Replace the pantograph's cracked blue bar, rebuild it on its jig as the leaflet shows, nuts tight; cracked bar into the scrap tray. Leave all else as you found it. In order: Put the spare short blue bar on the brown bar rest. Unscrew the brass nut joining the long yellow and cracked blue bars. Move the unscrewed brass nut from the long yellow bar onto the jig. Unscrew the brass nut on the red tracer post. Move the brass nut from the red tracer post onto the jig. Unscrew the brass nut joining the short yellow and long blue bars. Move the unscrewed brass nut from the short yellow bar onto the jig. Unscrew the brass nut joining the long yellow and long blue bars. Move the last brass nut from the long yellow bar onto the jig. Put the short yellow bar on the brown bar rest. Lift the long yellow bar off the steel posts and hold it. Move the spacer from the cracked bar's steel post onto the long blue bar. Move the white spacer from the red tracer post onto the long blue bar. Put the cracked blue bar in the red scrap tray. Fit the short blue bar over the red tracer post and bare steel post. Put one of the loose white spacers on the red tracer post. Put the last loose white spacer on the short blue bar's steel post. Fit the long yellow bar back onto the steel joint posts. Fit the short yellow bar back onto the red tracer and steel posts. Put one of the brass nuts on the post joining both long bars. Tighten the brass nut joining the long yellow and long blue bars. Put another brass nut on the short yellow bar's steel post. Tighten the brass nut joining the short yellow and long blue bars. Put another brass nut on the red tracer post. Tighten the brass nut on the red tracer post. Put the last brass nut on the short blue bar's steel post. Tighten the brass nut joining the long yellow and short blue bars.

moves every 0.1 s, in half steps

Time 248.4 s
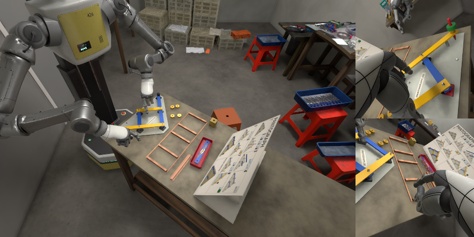C549 R444678366500600500599500516000t527586601i531618631m506544570r489541563e332635357 L461683438502600499488501599073t509510633i516388634m507453581r489457571e481658544

hold
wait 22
L515500501t501495501i500507501
L534500501t501491501i500510501
L563498502499498502500t502489501i500512501
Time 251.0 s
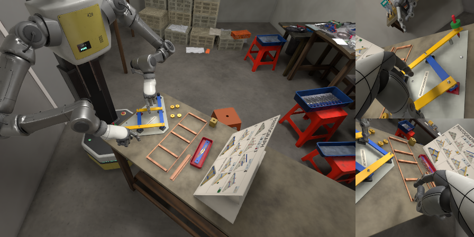C549 R444678366500600500599500516000t527586601i531618631m506544570r489541563e332635357 L464683438502600499488501599065t509505634i516395635m507453580r489457571e483656545

L586498502t502489500i500510500
L601498500501498503500t502490500i500510500
L608498500499496502500t502490500i500511500
L609498501500496500500t502489500i500511500
